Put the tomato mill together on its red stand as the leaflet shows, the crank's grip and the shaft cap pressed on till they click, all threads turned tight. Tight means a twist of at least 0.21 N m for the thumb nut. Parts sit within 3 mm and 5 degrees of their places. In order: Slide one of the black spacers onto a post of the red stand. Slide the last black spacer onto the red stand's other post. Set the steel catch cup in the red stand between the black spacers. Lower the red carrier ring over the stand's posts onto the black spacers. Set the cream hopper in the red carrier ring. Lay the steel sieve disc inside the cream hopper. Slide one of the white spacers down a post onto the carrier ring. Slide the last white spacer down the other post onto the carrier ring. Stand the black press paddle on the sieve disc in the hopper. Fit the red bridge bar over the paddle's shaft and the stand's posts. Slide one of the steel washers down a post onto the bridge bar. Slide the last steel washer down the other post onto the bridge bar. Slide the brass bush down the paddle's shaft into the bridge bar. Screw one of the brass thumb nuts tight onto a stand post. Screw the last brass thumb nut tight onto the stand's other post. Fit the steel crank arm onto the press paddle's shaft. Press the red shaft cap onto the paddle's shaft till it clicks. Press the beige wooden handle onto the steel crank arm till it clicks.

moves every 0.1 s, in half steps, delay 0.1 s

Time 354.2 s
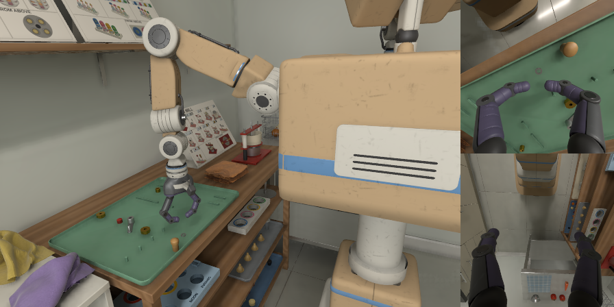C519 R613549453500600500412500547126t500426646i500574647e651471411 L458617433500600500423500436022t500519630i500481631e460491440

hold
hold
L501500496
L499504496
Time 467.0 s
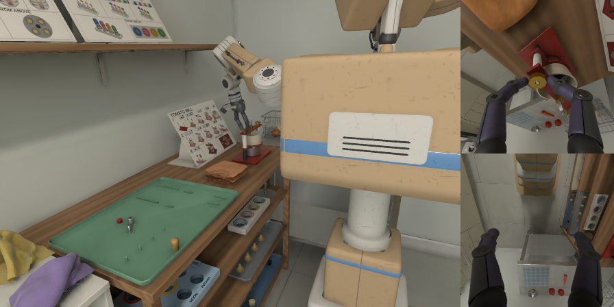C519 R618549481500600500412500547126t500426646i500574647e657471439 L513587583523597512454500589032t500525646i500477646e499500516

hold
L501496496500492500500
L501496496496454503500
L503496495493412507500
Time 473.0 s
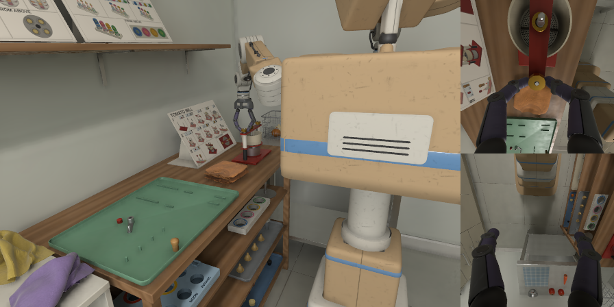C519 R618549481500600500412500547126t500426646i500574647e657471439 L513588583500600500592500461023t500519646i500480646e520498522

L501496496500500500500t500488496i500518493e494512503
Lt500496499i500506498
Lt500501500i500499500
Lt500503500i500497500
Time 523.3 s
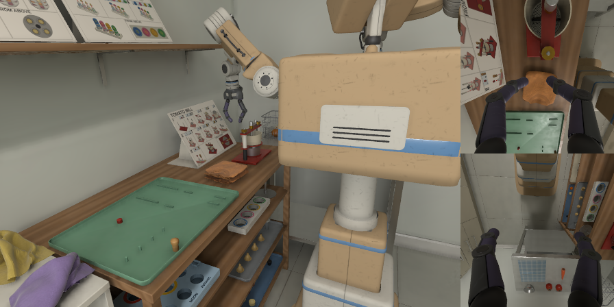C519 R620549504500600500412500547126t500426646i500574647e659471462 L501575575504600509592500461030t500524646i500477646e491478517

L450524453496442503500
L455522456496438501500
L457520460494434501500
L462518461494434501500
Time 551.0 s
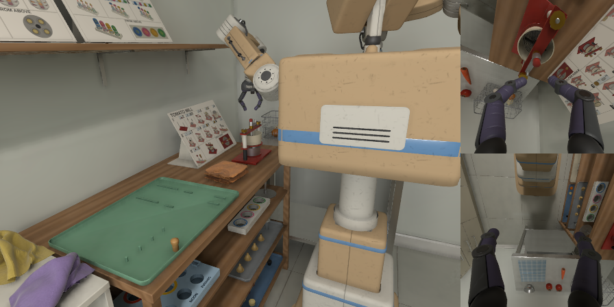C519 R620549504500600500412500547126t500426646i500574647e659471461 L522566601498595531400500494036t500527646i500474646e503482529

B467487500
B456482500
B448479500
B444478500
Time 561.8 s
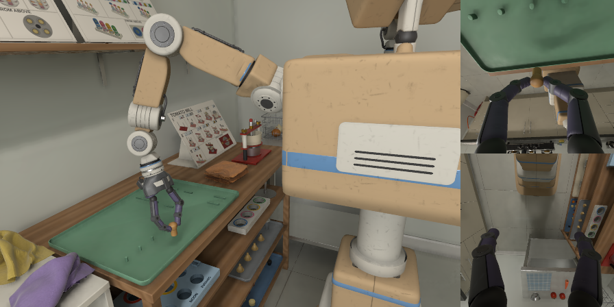C519 R616549459500600500412500547126t500426646i500574647e655472418 L455609416526595484555500584017t500516645i500483646e463489433

B531503500
B538504500
R504498499 B543505500
B547505500
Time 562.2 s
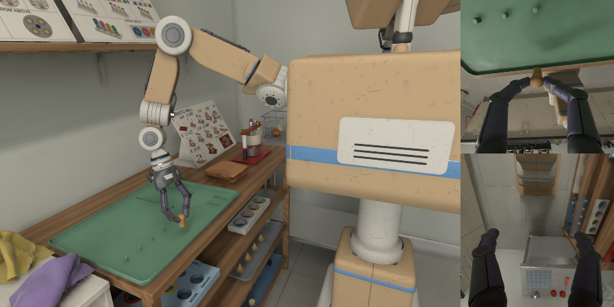C519 R620549471500600500412500547126t500426646i500574647e659472430 L460609428526595483555500584017t500516645i500483646e468489445

B550505500
B552506500
B553506500
B552506500
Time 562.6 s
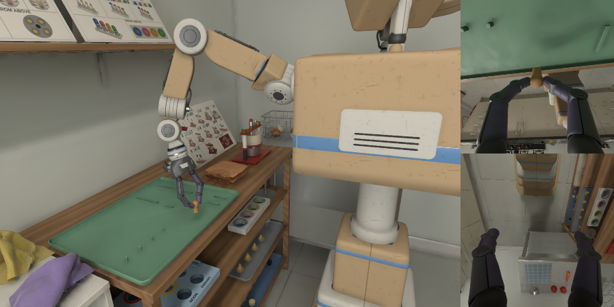C519 R628549491500600500412500547126t500426646i500574647e667471449 L468609448526595483555500584017t500516645i500483646e475489465

B553506500
B550505500
B548505500
B543504499
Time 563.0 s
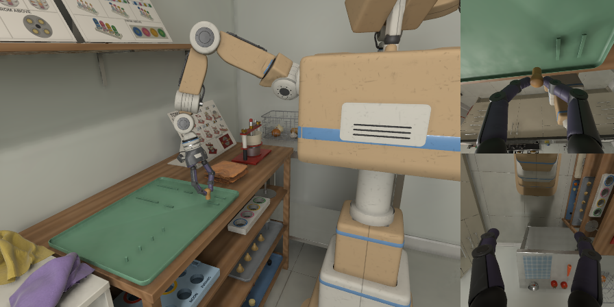C519 R636549511500600500412500547126t500426646i500574647e675471470 L476609469526595483555500584017t500516645i500483646e483489485

B537504499
B531504500
B524503500
B517502500
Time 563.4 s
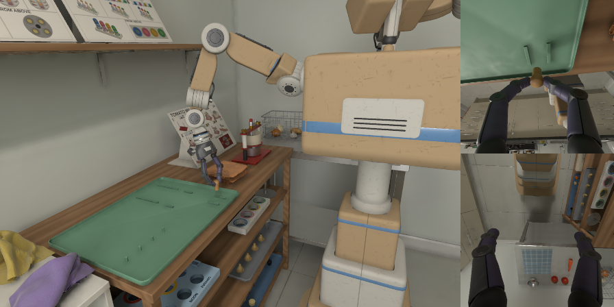C519 R643549526500600500412500547126t500426646i500574647e681471484 L482609484526595483555500584017t500516645i500483646e489489500

B510501500
hold
hold
hold
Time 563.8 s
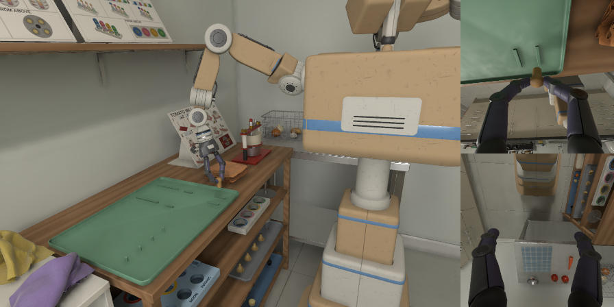C519 R644549531500600500412500547126t500426646i500574647e683471489 L484609489526595483555500584017t500516645i500483646e491489504

hold
hold
L502494500
L502492502
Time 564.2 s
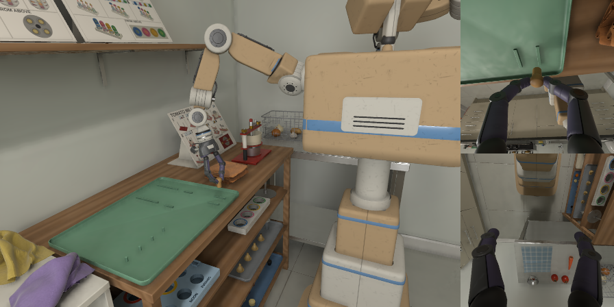C519 R644549531500600500412500547126t500426646i500574647e683471489 L484609488526595483555500584017t500516645i500483646e491489505

L506488511
L512484523
L518480540
L523478557
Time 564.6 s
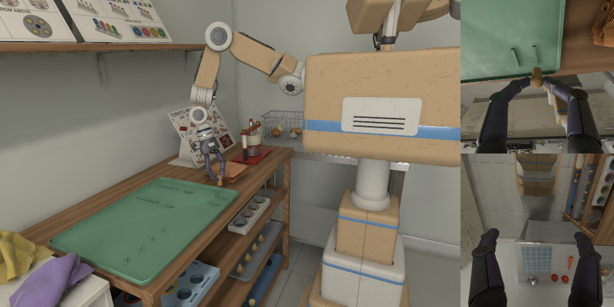C519 R644549531500600500412500547126t500426646i500574647e683471489 L485607491526595483555500584017t500516645i500483646e492487506

L527476571
L533472584
L536468592502502500500
L537466594
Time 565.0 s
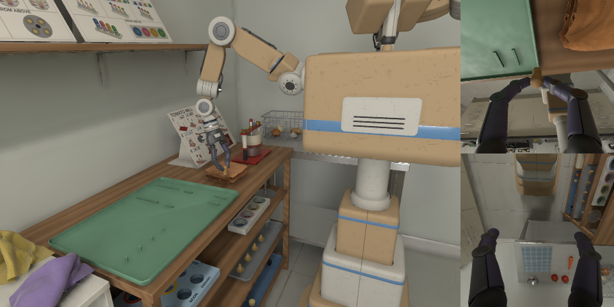C519 R644549531500600500412500547126t500426646i500574647e683471489 L490603506525595483555500583017t500516645i500483646e496482512

L537464596500502500500
L537462596500502498500
L537460594502502498500
L536460592502502500500
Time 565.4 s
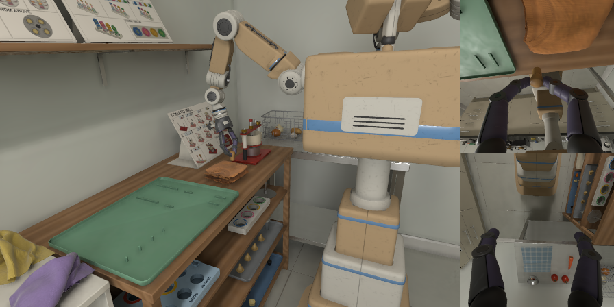C519 R644549531500600500412500547126t500426646i500574647e683471489 L498596526525595482557501582017t500516645i500483646e501477518

L536458592502502500500
L537456594502502498500
L536456592502502498500
L536456592500502500500
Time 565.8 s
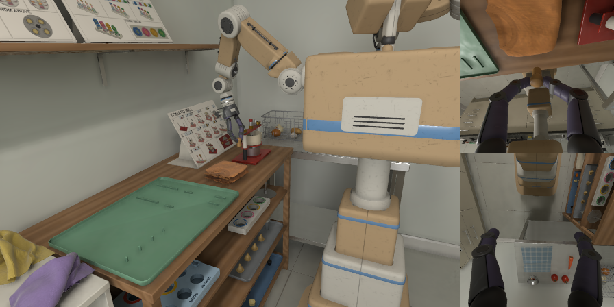C519 R644549531500600500412500547126t500426646i500574647e683471489 L506587546525595482558500581017t500516645i500483646e506474524

L536452592500504500500
L536452592
L536454590502502498500
L536452590502502498500
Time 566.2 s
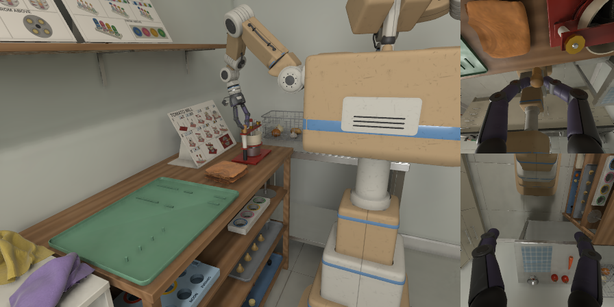C519 R644549531500600500412500547126t500426646i500574647e683471489 L513578566524595481560501580017t500516645i500483646e511473532

L536452590
L536454590502502500500
L536458592
L536462590502502500500
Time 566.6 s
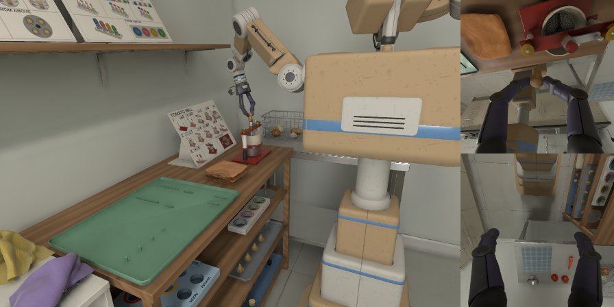C519 R644549531500600500412500547126t500426646i500574647e683471489 L521568586524595481561501579017t500516645i500483646e519475543

L534472590
L533488582502502498500
L526512563
L517532542
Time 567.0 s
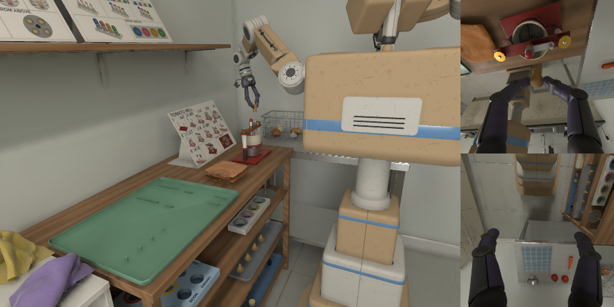C519 R644549531500600500412500547126t500426646i500574647e683471489 L528563605524595480563501578017t500516645i500483646e528481557

L507538521502500500500
L503532506
L502518498
L501506496
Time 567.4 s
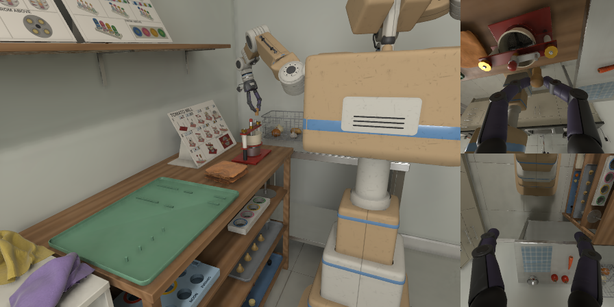C519 R644549531500600500412500547126t500426646i500574647e683471489 L530570612524595480563501578017t500516645i500483646e530488563

L501500496
hold
hold
L499496496
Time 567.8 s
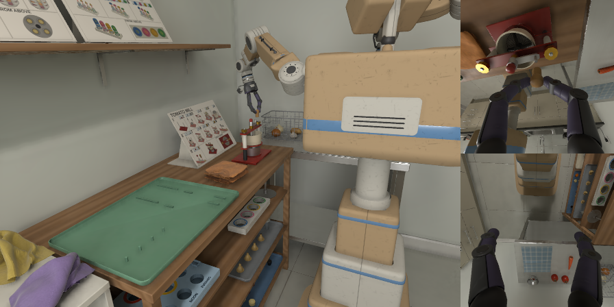C519 R644549531500600500412500547126t500426646i500574647e683471489 L531572612524595480563500578017t500516645i500483646e530488563

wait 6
L500498498498500500500
L496500501
L494502503496500503500
L494504503494500503500
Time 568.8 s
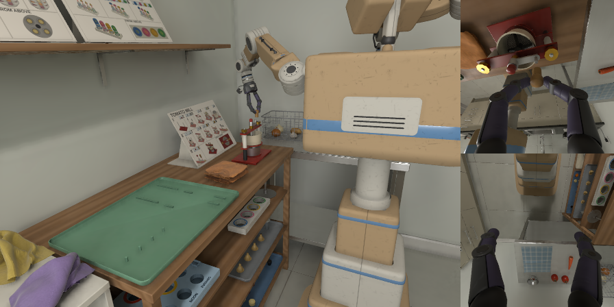C519 R644549531500600500412500547126t500426646i500574647e683471489 L530572612524595479563501578017t500516645i500483646e530490564

L494506503
L496510501498500500500
L497512496
L499510496
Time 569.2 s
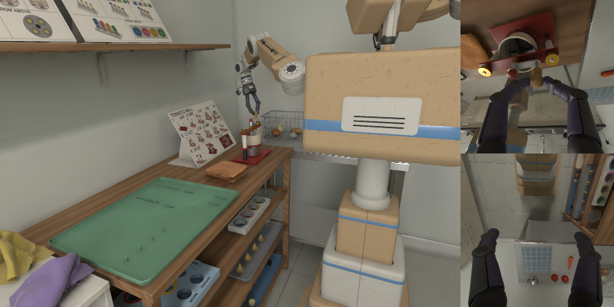C519 R644549531500600500412500547126t500426646i500574647e683471489 L529574614523594476563504578017t500516645i500483646e531493566

L501508496
L501506496
L501504496
L501502496
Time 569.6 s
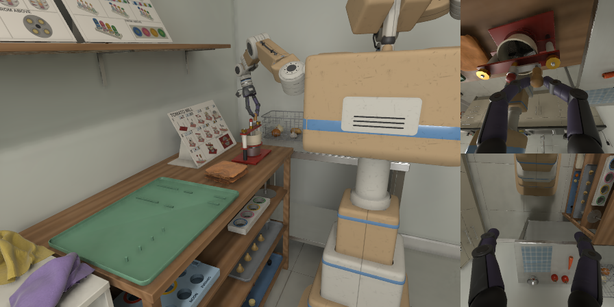C519 R644549531500600500412500547126t500426646i500574647e683471489 L528577614523594476563504578017t500516645i500483646e531495567

hold
hold
hold
L501502496
L501506494
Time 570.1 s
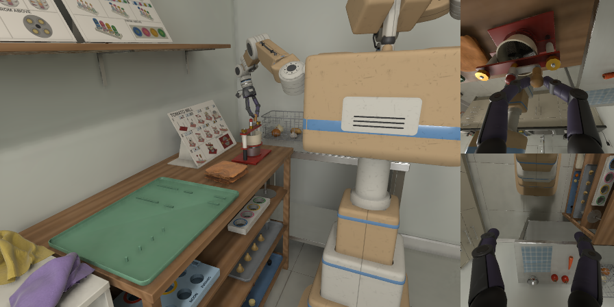C519 R644549531500600500412500547126t500426646i500574647e683471489 L528578614523594476563504578017t500516645i500483646e531495567

L501510494
L499510496
L499510496
L499512496
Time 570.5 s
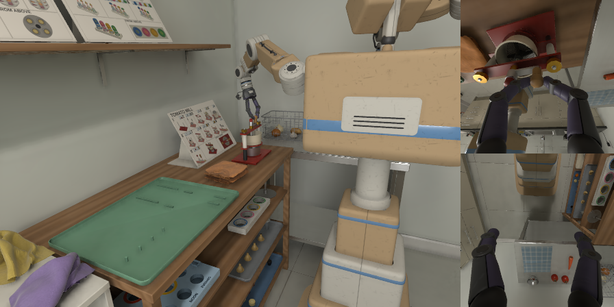C519 R644549531500600500412500547126t500426646i500574647e683471489 L528580614523594476563504578017t500517645i500483646e531496567

L499516494
L499518494
L499516494
hold
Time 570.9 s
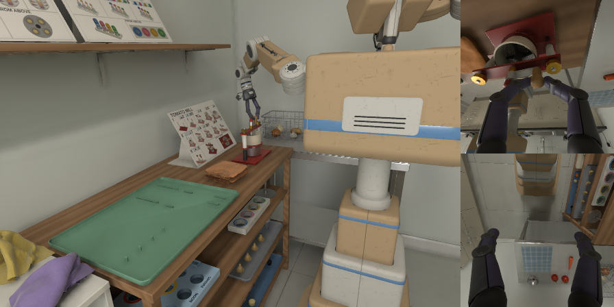C519 R644549531500600500412500547126t500426646i500574647e683471489 L529581614523595477563504578017t500517646i500484645e530497568

L499508492
L499504492
L499496494
L499490494
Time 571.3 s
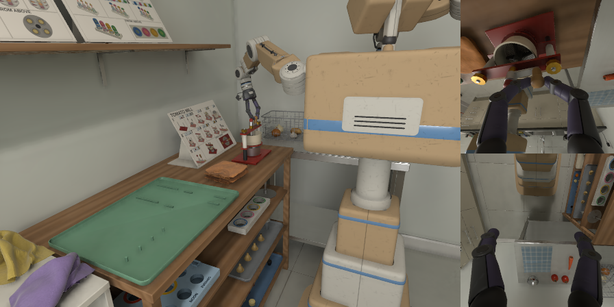C519 R644549531500600500412500547126t500426646i500574647e682471489 L528581614523594477563504578017t500517646i500484645e530497568

L501490494
hold
hold
hold
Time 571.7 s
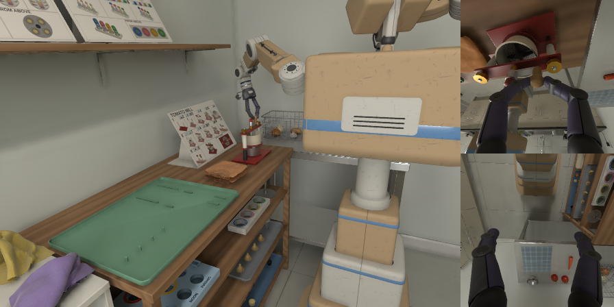C519 R644549531500600500412500547126t500426646i500574647e683471489 L528580614523594476563504578017t500517646i500484645e530496567

hold
hold
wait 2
L503494495
hold
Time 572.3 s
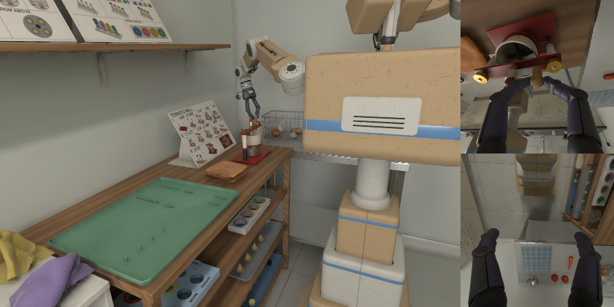C519 R644549531500600500412500547126t500426646i500574647e683471489 L528580614523594476563504578017t500517646i500484645e530496567

hold
hold
L501492496
L501488496
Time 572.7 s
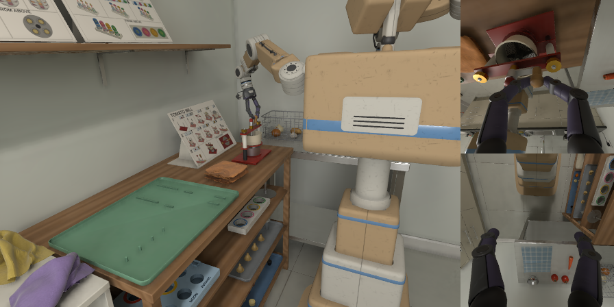C519 R644549531500600500412500547126t500426646i500574647e683471489 L529580614523594476563504578017t500517646i500484646e531496567

L501484496
L501486496t500480491i500531484
L501490496
hold
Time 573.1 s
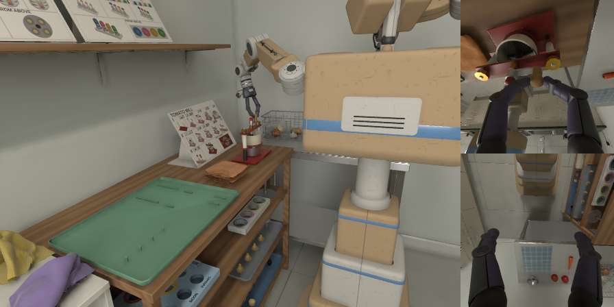C519 R644549531500600500412500547126t500426646i500574647e683471489 L529578614523594477563504578017t500517646i500483646e531495567

hold
L501494496
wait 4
L501500496
L501504496
L499506496
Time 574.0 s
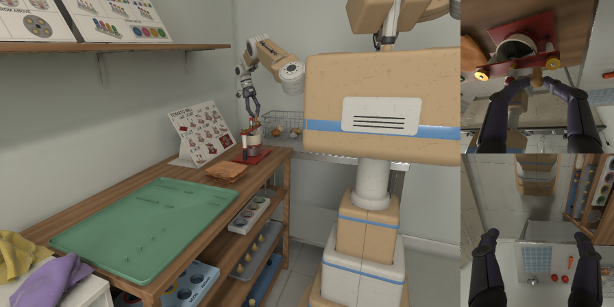C519 R644549531500600500412500547126t500426646i500574647e683471489 L529578614523594476563504578017t500517646i500483646e531495567

L499504494
hold
L501498496
hold
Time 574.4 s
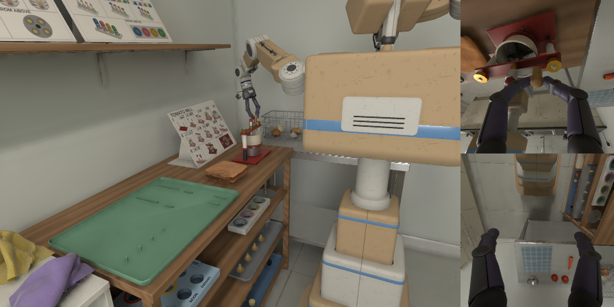C519 R644549531500600500412500547126t500426646i500574647e683471489 L528579614523594476563504578017t500517646i500483646e531496567

L501496496
hold
Lt500485494i500524489
Lt500495498i500509497
Lt500501500i500499500
Lt500503500i500497500
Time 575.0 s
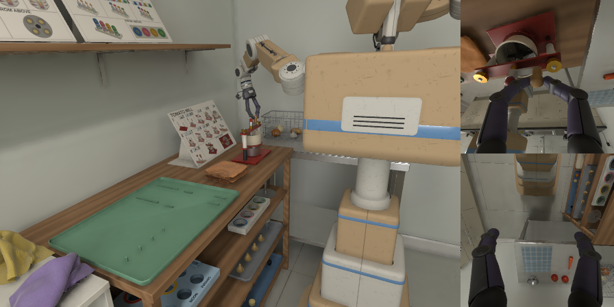C519 R644549531500600500412500547126t500426646i500574647e683471489 L528579614523594476563504578018t500518646i500483646e531496567

Lt500504500i500495500
Lt500507500i500493500
Li500495500
Lt500503500
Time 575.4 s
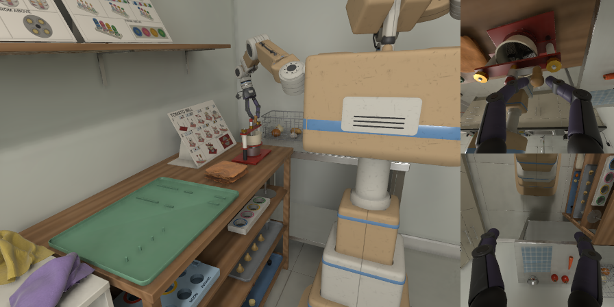C519 R644549531500600500412500547126t500426646i500574647e683471489 L528579614523594476563504578030t500524646i500477646e531496567

hold
hold
L501482496t500512500i500488500
L501462496t500513500i500487500
L501438496
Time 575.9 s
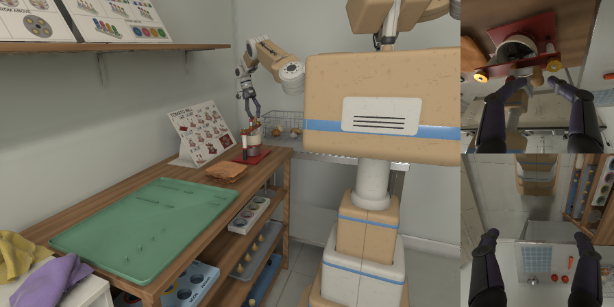C519 R644549531500600500412500547126t500426646i500574647e683471489 L528578614523594476563504578038t500528646i500473646e531495567

L503422495
L503414495
L503416495498500500500
L501438496
